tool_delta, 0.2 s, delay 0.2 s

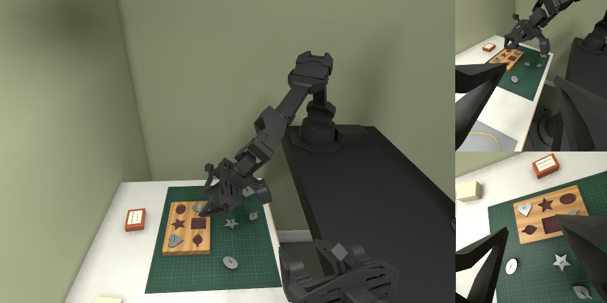R -58 450 477, -64 77 -3, -4 1 100, 66. L 116 347 262, -33 35 88, 94 11 32, 66. Camera 574, 0 53 85, 100 0 0

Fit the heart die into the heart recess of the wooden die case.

R491504487500500499499 L500500500500500500500
